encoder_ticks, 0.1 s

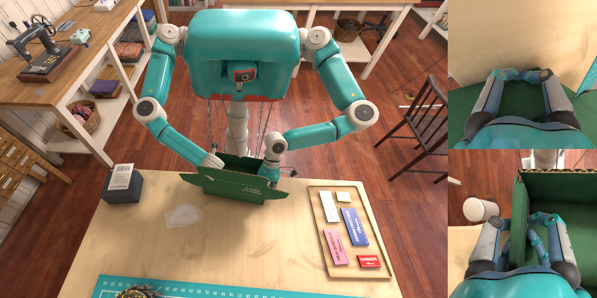R joints 68 21 -73 69 92 -101 20, 400 -103 926, -45 -13 -88, 66 62 -43, 17, tips 0 -11 121, 18 0 120, 0 18 120, -10 0 120. L joints 60 39 -76 105 -140 73 122, 486 124 922, 46 -7 -88, 70 63 32, 12, tips 0 7 120, 7 0 120, 0 -18 120, -19 0 120. Torso joints 548. Base. Camera 831 6 1683, -58 -6 -81, -8 100 -2
2822,2288,1217,2828,3093,901,2272,17,0,-11,121,18,0,120,0,18,120,-10,0,120,2734,2495,1180,3239,456,2875,3438,12,0,7,120,7,0,120,0,-18,120,-19,0,120,548,0,0,2048

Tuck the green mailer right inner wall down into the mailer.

2813,2264,1211,2774,3102,898,2237,14,0,-9,120,16,-3,120,0,18,120,-7,0,118,2730,2488,1174,3226,452,2879,3443,0,0,-2,115,-6,0,112,0,-8,115,-6,1,115,547,0,0,2048
